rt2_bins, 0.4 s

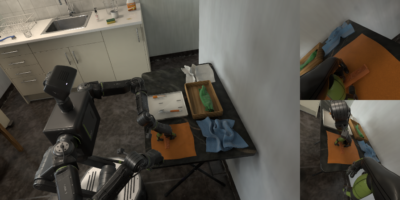R 429 -227 119, 0 0 -100, 58 81 0, 28, tips 15 25 125, 24 68 126, 6 68 125, -10 40 66, -21 39 59. L 496 6 -2, 0 0 -100, -100 -4 0, 22, tips 16 -21 107, 17 -72 108, 6 -44 74, -10 -40 66, -22 -39 60. Base. Camera 546 -771 1029, -10 74 -66, 99 0 -15

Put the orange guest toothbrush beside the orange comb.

0 128 128 128 128 128 128 180 128 128 128 128 128 128 128 128 128 128 128 128 128 128 128 128 128 143 128 128 128 196 128 128 128 128 128 128 128 128 128 128 128 128 128 128 128 128 128 128
